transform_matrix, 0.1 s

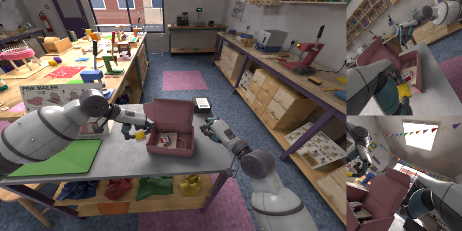R 618 -147 139, 68 40 -62, 54 30 78, 0, tips 20 48 154, 25 64 155, 9 54 93. L 596 159 115, 5 -1 -100, -37 93 -3, 24, tips 25 -27 134, 25 -88 136, 9 -55 79. Base. Head 0 42. Camera 198 0 603, 74 0 -67, 0 -100 0
right matrix: -0.496 0.544 0.676 0.618 0.868 0.300 0.395 -0.147 0.012 0.783 -0.622 0.139; gripper: 0.000; thumb: 0.020 0.048 0.154; index: 0.025 0.064 0.155; middle: 0.009 0.054 0.093
left matrix: -0.930 -0.366 0.048 0.596 -0.366 0.930 -0.011 0.159 -0.040 -0.027 -0.999 0.115; gripper: 0.024; thumb: 0.025 -0.027 0.134; index: 0.025 -0.088 0.136; middle: 0.009 -0.055 0.079
base: 0.000 0.000 0.000
head: 0.000 0.733

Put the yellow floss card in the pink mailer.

right matrix: -0.498 0.543 0.676 0.617 0.867 0.300 0.397 -0.147 0.013 0.784 -0.621 0.139; gripper: 0.001; thumb: 0.021 0.051 0.154
left matrix: -0.930 -0.365 0.054 0.610 -0.366 0.931 -0.012 0.104 -0.046 -0.031 -0.998 0.114; gripper: 0.009; thumb: 0.024 -0.029 0.132; index: 0.025 -0.082 0.134; middle: 0.009 -0.056 0.080
